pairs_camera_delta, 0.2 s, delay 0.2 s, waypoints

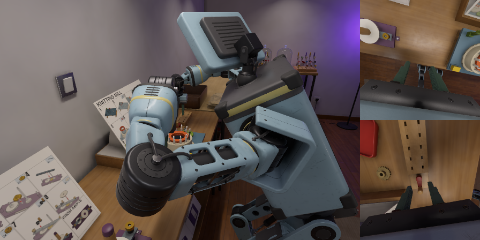R -6 -46 1350, 6 88 47, 98 3 -18, 40. L -62 97 703, -5 90 44, 30 -41 86, 50. Base. Camera 620, -4 -91 -41

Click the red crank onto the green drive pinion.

R: position x=-3 y=+16 z=+9 rotation rx=+0.9 ry=+4.3 rz=+2.3 | L: position x=-34 y=+46 z=-62 rotation rx=-1.4 ry=+1.3 rz=-2.7 | base forward=-1 left=+0 turn_left=+0.0
